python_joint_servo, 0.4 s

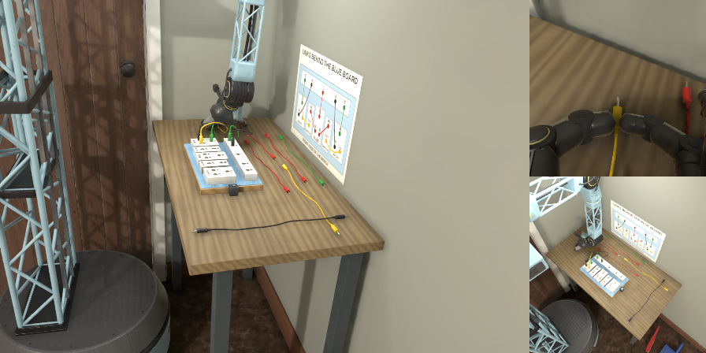R joints -11 90 -1 95 95 47 -110, 509 275 13, -15 69 -71, 93 35 15, 3, tips 0 -15 158, 30 102 173, 0 12 161, -30 113 167. Torso joints 898. Camera 265 -1342 616, 24 86 -44, 97 -23 8
arm.servo_j([-0.193, 1.578, -0.025, 1.663, 1.651, 0.817, -1.919])
arm.gripper.move(0.003)
arm.move_thumb(0.000, -0.015, 0.158)
arm.move_index(0.030, 0.102, 0.173)
arm.move_middle(0.000, 0.012, 0.161)
arm.move_ring(-0.030, 0.113, 0.167)
torso.move(0.898)

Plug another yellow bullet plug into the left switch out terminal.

arm.servo_j([-0.182, 1.526, -0.034, 1.712, 1.619, 0.824, -1.895])
arm.gripper.move(0.000)
arm.move_thumb(0.000, 0.000, 0.148)
arm.move_index(0.030, 0.098, 0.175)
arm.move_middle(0.000, -0.012, 0.144)
arm.move_ring(-0.030, 0.108, 0.170)
